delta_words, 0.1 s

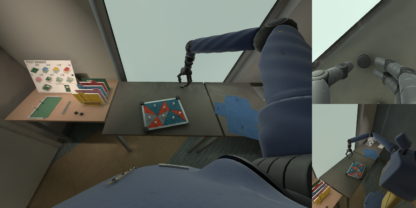R 273 713 804, 0 100 0, 72 0 -69, 49, tips 0 -37 176, 15 35 178, -15 35 178. Base. Camera 767, 0 80 60, 100 0 0

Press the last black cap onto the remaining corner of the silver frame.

R left 1 near 1 tipaway 0 close 1t500500500i500500500m500500500 B500500500
